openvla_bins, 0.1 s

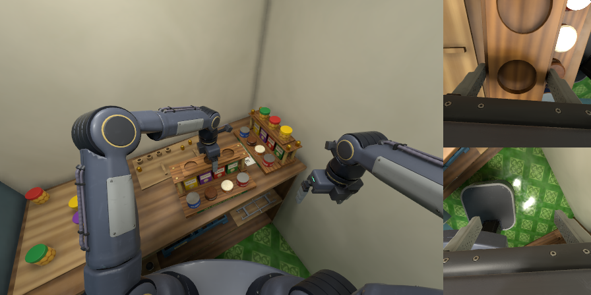R 292 155 533, 0 69 72, 100 1 -1, 110. L -49 56 756, 0 69 73, 42 66 -62, 89. Base. Head 1 46. Camera 726, 0 -69 -73

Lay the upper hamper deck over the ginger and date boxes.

128 128 128 128 128 128 255 128 129 130 128 128 128 184 128 128 128 128 128
